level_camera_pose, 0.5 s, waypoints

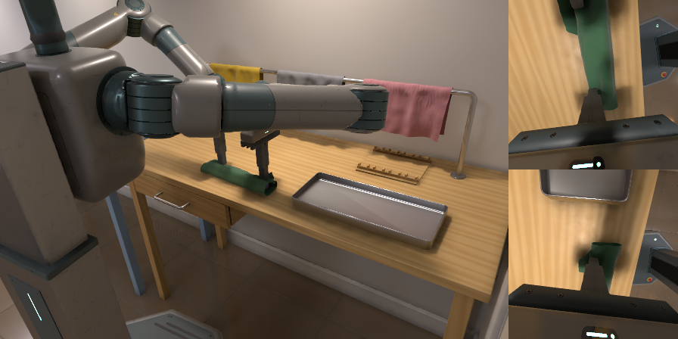R -15 581 1024, 0 100 0, -65 1 -76, 0. L -156 582 1142, 0 100 0, -65 0 -76, 0. Base. Camera 1419, -4 48 88, 100 8 0
R496645506500600500435501424000 L461646535500600500435500424000 B500500500

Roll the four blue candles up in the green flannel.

R493646502500600500435500424000 L458646531500600500435500424000
